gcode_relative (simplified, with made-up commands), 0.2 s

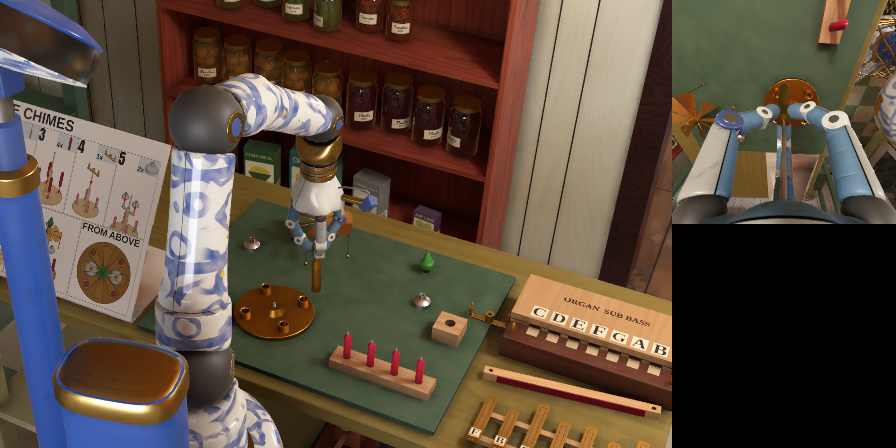R 465 -77 173, 0 -1 -100, -77 64 -1, 11, tips 0 -14 145, 12 6 146, -11 7 145. Base. Camera -922 -375 1246, 80 15 -59, 21 -98 4

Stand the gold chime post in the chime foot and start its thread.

G91 G1 X-3.0 Y37.3 Z-6.8 A0.2 B0.3 C7.3 S0.0
